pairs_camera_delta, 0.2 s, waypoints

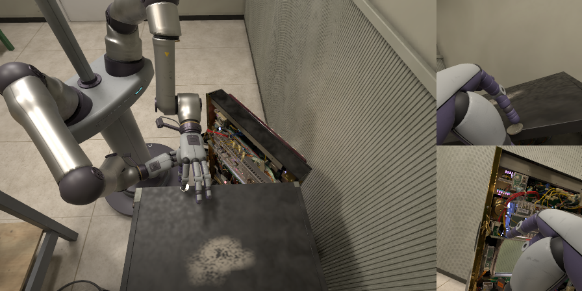R -185 55 1009, 41 -5 91, 82 -40 -40, 90, tips 27 -35 124, 28 115 137, 5 27 83, -11 24 77. L -92 115 647, -12 97 21, -34 -24 91, 99, tips 17 12 136, 23 -52 132, 6 -155 125, -21 -148 119. Camera 1420, 1 -58 -82

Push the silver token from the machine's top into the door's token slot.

R: position x=+0 y=+0 z=+0 grip=-1 thumb thumb_x=+0 thumb_y=+0 thumb_z=+0 index index_x=+0 index_y=+0 index_z=+0 middle middle_x=+0 middle_y=+0 middle_z=+0 ring ring_x=+0 ring_y=+0 ring_z=+0 | L: position x=+0 y=+3 z=-4 rotation rx=-0.1 ry=+0.0 rz=+0.0 grip=-1 thumb thumb_x=+0 thumb_y=+0 thumb_z=+1 index index_x=+0 index_y=+0 index_z=+0 middle middle_x=+0 middle_y=+0 middle_z=+0 ring ring_x=+0 ring_y=+0 ring_z=+0
